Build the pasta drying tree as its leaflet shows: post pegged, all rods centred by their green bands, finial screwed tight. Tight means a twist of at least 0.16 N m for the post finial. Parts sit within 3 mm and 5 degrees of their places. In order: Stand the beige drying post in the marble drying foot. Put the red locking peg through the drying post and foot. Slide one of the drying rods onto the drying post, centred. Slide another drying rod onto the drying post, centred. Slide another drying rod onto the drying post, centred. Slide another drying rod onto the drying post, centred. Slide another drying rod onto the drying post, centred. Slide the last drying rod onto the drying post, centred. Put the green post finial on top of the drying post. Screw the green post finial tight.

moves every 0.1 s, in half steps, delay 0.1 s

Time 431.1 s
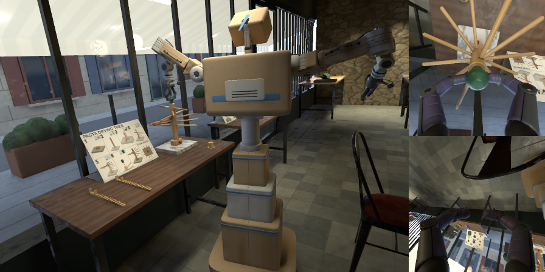C516 R715560588503584555419534453023t500480630i500519630e673490510 L436555689500600500441500419031t500525629i500477630e440465636

L498496497500610500500
L498496497500610500500
L498498497500612500500
L498498497502612499500
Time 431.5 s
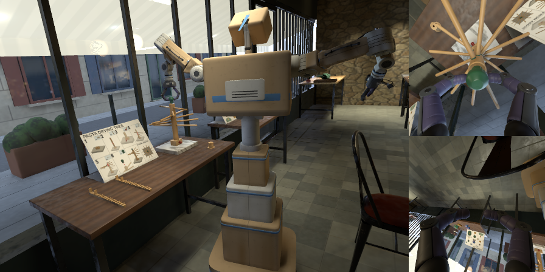C516 R715560588503584555419534453023t500480630i500519630e673490510 L436555689500600500402500480031t500525629i500477630e443462637

L498496497502612499500e509488500
L498496497500614500500e502498499
L499498498500612500500
L499498498500614500500e500500500
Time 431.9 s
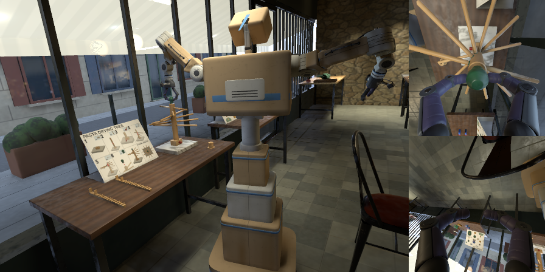C516 R715560588503584555419534453023t500480630i500519630e673491510 L436555688500600500427500569031t500525629i500477630e446460637

L499496498500614500500
L497498499502612499500e500498500
L497498499502614499500e494504497
L499496498500612500500e497502499
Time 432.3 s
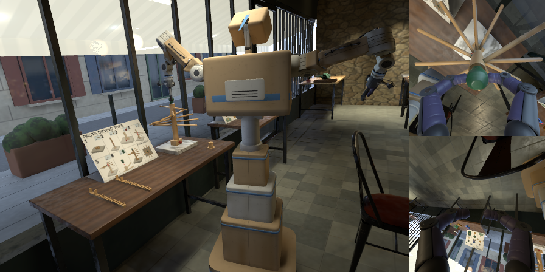C516 R715560588503584555419534453023t500480630i500519630e673490511 L436555689500600500494500600031t500525629i500477630e446459637

L499498498500612500500e503500501
L499498498500612500500e502500499
L499496498502612499500e502498499
L499498498502612499500e499500498
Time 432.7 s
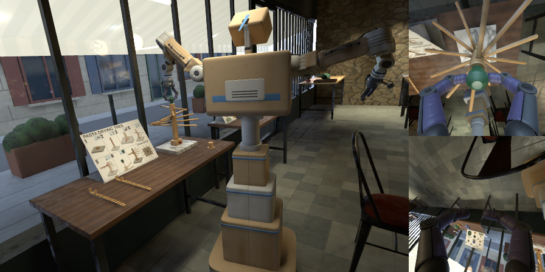C516 R715560588503584555419534453023t500480630i500519630e673490510 L436555689500600500579500562031t500525629i500477630e446460637

L499498498500612500500
L499496498500610500500
L499498498500608500500
L499498498502572499500
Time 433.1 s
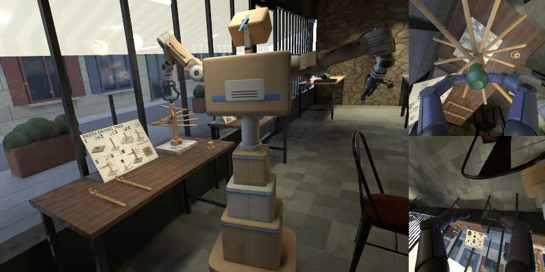C516 R715560588503584555419534453023t500480630i500519630e673490510 L436555689500600500600500491031t500525629i500477630e448458638

L501496497502530499500
hold
hold
Lt500488494i500520490
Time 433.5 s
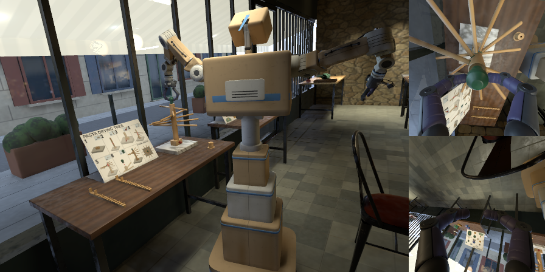C516 R715560587503584555419534453023t500480630i500519630e673490510 L436555689500600500591500460031t500525629i500477630e450457638

L499498498t500495498i500509497
Lt500501500i500500501
Lt500503500i500498500
Lt500504500i500496500
Lt500507501i500492499
Lt500505501i500492500
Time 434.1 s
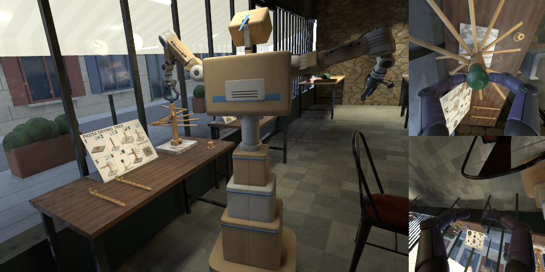C516 R715560587503584555419534453023t500480630i500519630e673490510 L436555689500600500592500460038t500529630i500474631e450457638

Lt500502500i500495500
L499498498500498500500i500499500
L497498499500462500500
L496498497500418500500
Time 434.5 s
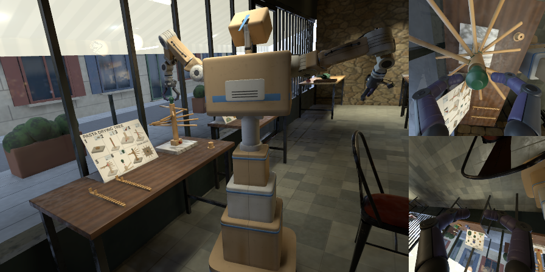C516 R715560588503584555419534453023t500480630i500519630e673490510 L436555689500600500592500460047t500532630i500468630e450457638

L496498497500396500500
L496496497500390500500
L499498498500388500500
L499498498500390500500
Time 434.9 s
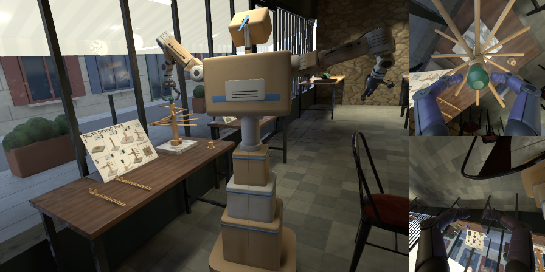C516 R715560587503584555419534453023t500480630i500519630e673490510 L435555689500600500595500531047t500532630i500469630e446460637

L498498497500390500500
L500498496500390500500
L498498497500390500500
L499498498500390500500
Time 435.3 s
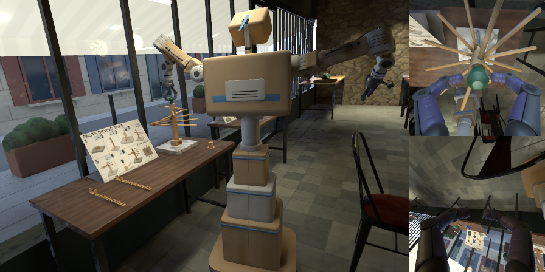C516 R715560588503584555419534453023t500480630i500519630e673490510 L435555689500600500540500592047t500532630i500469630e441464636

L501498497500390500500
L501498497499390498500
L499498498497392499500
L499498498498388501500e493510504
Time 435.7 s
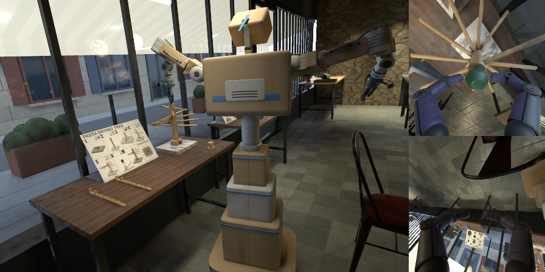C516 R715560587503584555419534453023t500480630i500519630e673490510 L436554689500600501459500591047t500532630i500469630e437468635

L501498497500390500500e500500500
L501498497500390500500e500500500
L501498497500392500500e503496501
L501498497500390500500
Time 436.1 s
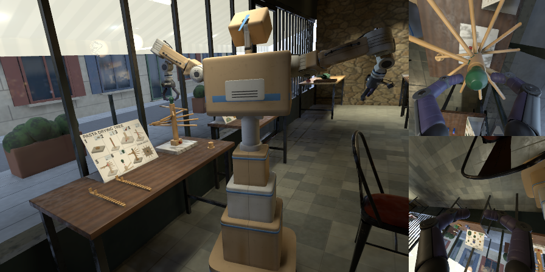C516 R715560587503584555419534453023t500480630i500519630e673490510 L436554689500600500402500519047t500532630i500469630e437469636

L501498497500390500500e500500500
L500498500500390500500
L499498498500390500500e503498501
L499500498502392499500
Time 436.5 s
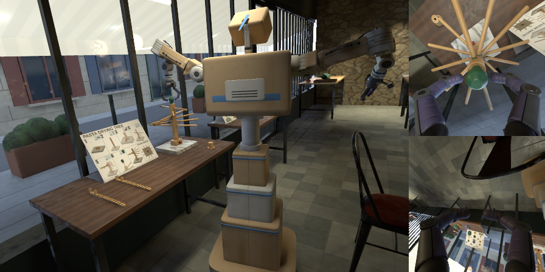C516 R715560587503584555419534453023t500480630i500519630e673490511 L436555689500600500420500439047t500532630i500469630e437469636

L499498498502390499500e502498499
L497498499500392500500
L499496498500426500500
L500498500502474499500
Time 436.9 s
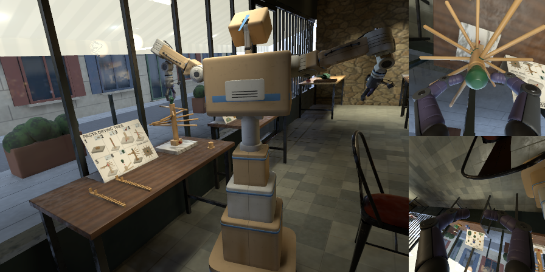C516 R715560587503584555419534453023t500480630i500519630e673491510 L436555689500600500481500402047t500532630i500469630e437470636

hold
L499498498500500500500
hold
Lt500498500i500503500
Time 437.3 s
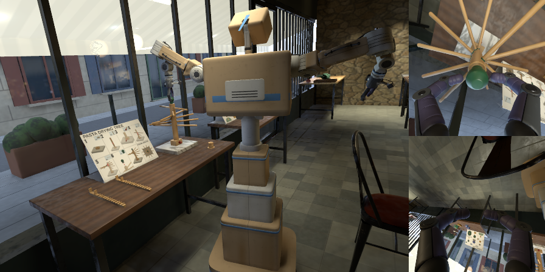C516 R715560587503584555419534453023t500480630i500519630e673491510 L436555689500600500493500400047t500532630i500469630e436471636

Lt500496500i500505500
hold
Lt500494500i500505500
Lt500495500i500505500
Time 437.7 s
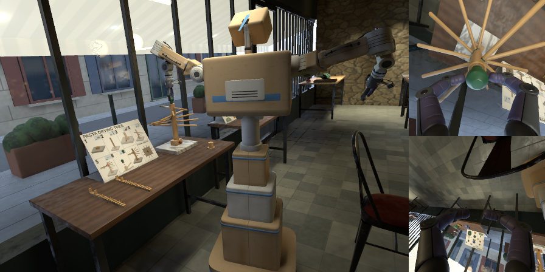C516 R715560587503584555419534453023t500480630i500519630e673491510 L436555689500600500493500400039t500528630i500473630e436471636

Lt500496500i500505500
Lt500501499i500502499
Lt500495497i500511495
Lt500489494i500519490
Lt500486493i500522488
L498498497500502500500i500520490
L498496497500536500500t500485494i500521489
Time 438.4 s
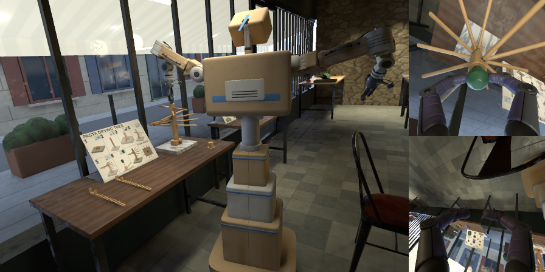C516 R715560588503584555419534453023t500480630i500519630e673491510 L436555689500600500493500400031t500525629i500478629e436471636

L501496497500582500500e514480501
L501498497500604500500
L501498497500608500500
L499498498500608500500
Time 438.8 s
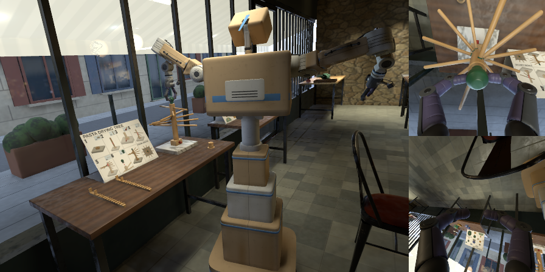C516 R715560587503584555419534453023t500480630i500519630e673490510 L436555689500600500445500416031t500524629i500477629e438468636

L499498498500610500500
L499498498499608498500
L498498497499608498500e522476502
L500498496502610499500
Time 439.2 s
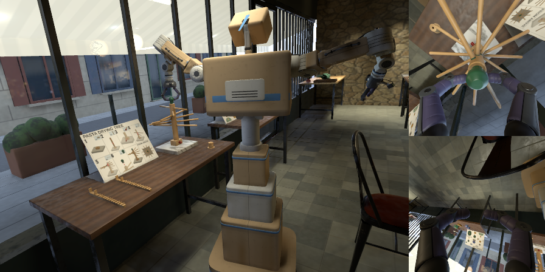C516 R715560587503584555419534453023t500480630i500519630e673490510 L436555689500600500401500483031t500524629i500477629e442464637

L501498497502610499500
L499498498500608500500e510492501
L498498497500608500500
L498498497502610499500e499498498
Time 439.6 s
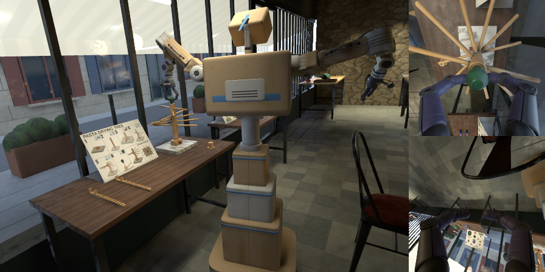C516 R715560587503584555419534453023t500480630i500519630e673490510 L436555689500600500421500561031t500524629i500477629e446460637

L499498498502608499500e495502498
L499498498500608500500e500502500
L498498497500610500500e500502500
L498498497500608500500e500498500
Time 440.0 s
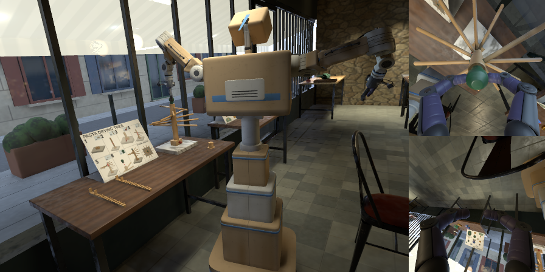C516 R715560587503584555419534453023t500480630i500519630e673490510 L436555689500600500493500600031t500524629i500477629e446460637

L499498498500610500500e498500501
L499498498500608500500e500500500
L497498499500604500500e502500499
L499498498500572500500
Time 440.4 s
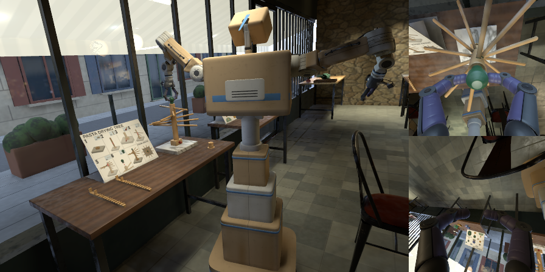C516 R715560588503584555419534453023t500480630i500519630e673490510 L436555689500600500569500573031t500524629i500477629e446460637

L499498498500530500500
hold
hold
L498498497500526500500e496502497
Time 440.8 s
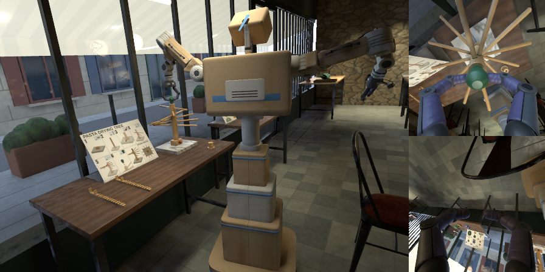C516 R715560588503584555419534453023t500480630i500519630e673490510 L436555689500600500588500547031t500524629i500477629e446460637

L498498497500554500500e495502498
L497498499502562499500
L497498499500564500500
L499498498500564500500
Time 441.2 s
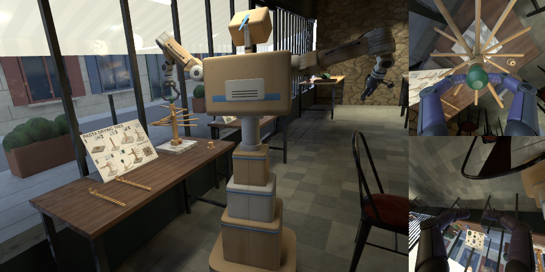C516 R715560588503584555419534453023t500480630i500519630e673490510 L436555689500600500599500517031t500524629i500477629e446460637

L499498498500560500500
L498498497500540500500
hold
hold
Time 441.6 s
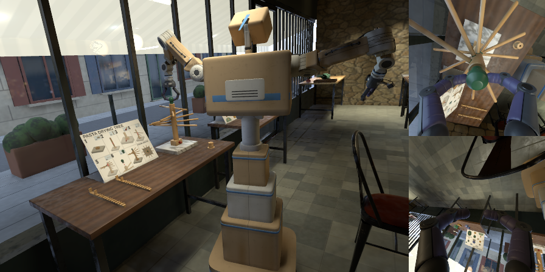C516 R715560588503584555419534453023t500480630i500519630e673490510 L436555689500600500597500477030t500524629i500477629e448458638

Lt500489495i500517493
Lt500496498i500506498
Lt500501500i500499500
Lt500503500i500497500
Lt500505500i500496500
Lt500508501i500493500
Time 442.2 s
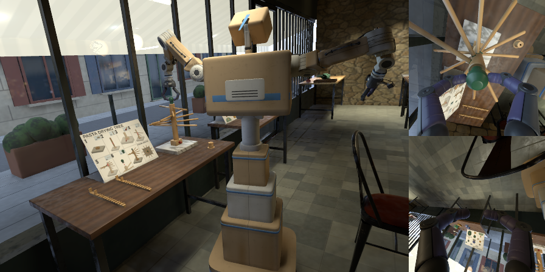C516 R715560587503584555419534453023t500480630i500519630e673490510 L436555689500600500597500477034t500526629i500475629e448458638

Li500493501
Lt500502500i500496501
hold
hold
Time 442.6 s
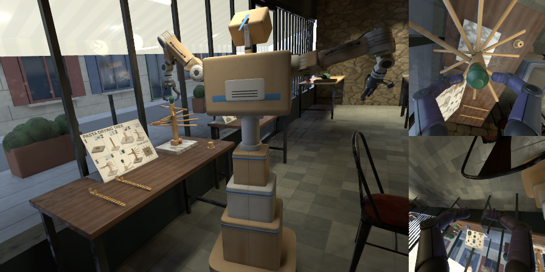C516 R715560588503584555419534453023t500480630i500519630e673490510 L436555689500600500597500476048t500533630i500469630e448458638

L499484498t500503507i500492514
L499466498t500508514
L501446497t500511513
L505434497500496500500i500495504
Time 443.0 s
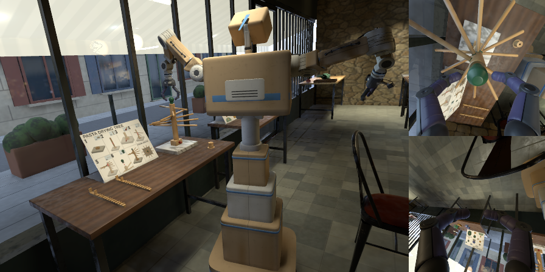C516 R715560588503584555419534453023t500480630i500519630e673490510 L436550689500600500597500476061t500538640i500461643e451455636

L519440494500484500500e511484478
L537452493500472500500t500503501e494496478
L549470493500468500500t500499500e486506487
L555486496499466498500t500499500e483512498
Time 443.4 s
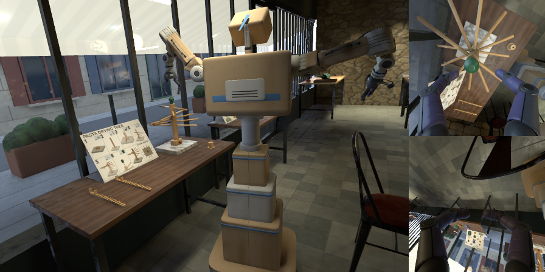C516 R715560587503584555419534453023t500480630i500519630e673490510 L440539688500600500599500487070t500544645i500457645e451453632

L560498501499466498500t500499500e480520509
L564502503499466498500e486518517
L565504505499466498500e499510519
L566508507500466500500e508504523
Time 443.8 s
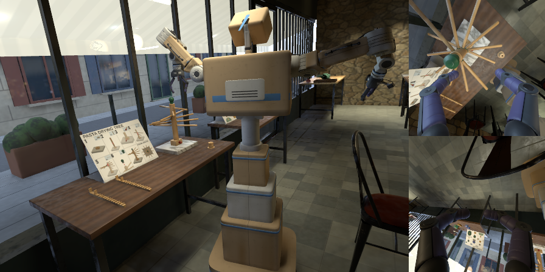C516 R715560587503584555419534453023t500480630i500519630e673490510 L456538688500600500599500517070t500544645i500457645e448456634

L571510508500466500500
L573512512499466498500
L576512517499466498500e514514545
L578512520501468497500e519516549
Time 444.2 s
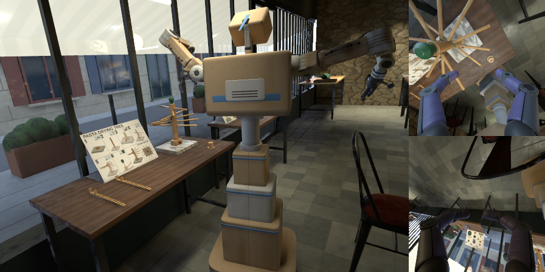C516 R715560587503584555419534453023t500480630i500519630e673490510 L470540690499600500592501539070t500544645i500457645e451456639

L564510519501476497500e526508538
L548504516501486497500e524506530
L523500508e510506517
L505498502
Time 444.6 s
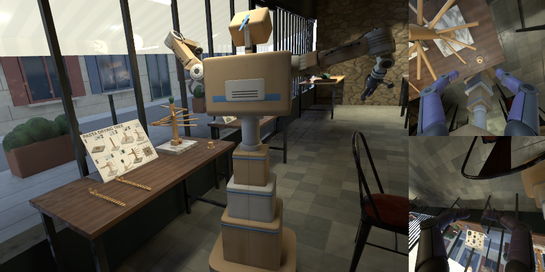C516 R715560588503584555419534453023t500480630i500519630e673490510 L485543695500600500583500555070t500544645i500457645e457459649

hold
hold
hold
hold
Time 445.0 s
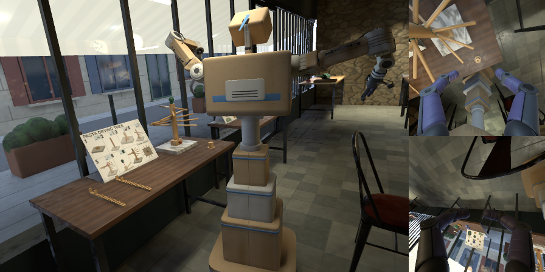C516 R715560587503584555419534453023t500480630i500519630e673490510 L486543695500600500583500555070t500544645i500457645e457459649

L495498498
L493498499
hold
hold
hold
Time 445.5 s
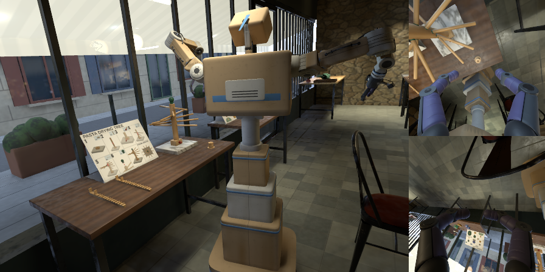C516 R715560587503584555419534453023t500480630i500519630e673490510 L485543696500600500583500555070t500544645i500457645e456459649

hold
hold
hold
hold
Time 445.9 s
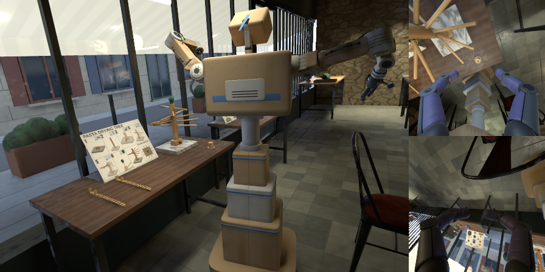C516 R715560587503584555419534453023t500480630i500519630e673490510 L485543696500600500584500555070t500544645i500457645e456459649

hold
hold
hold
hold
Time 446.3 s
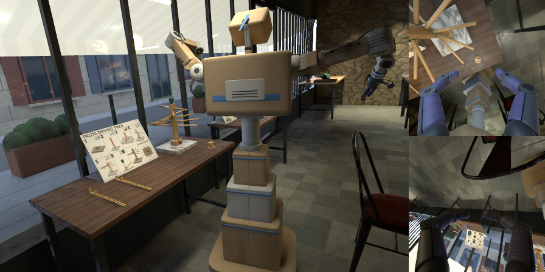C516 R715560587503584555419534453023t500480630i500519630e673490510 L485543696500600500584500555070t500544645i500457645e456459649

done
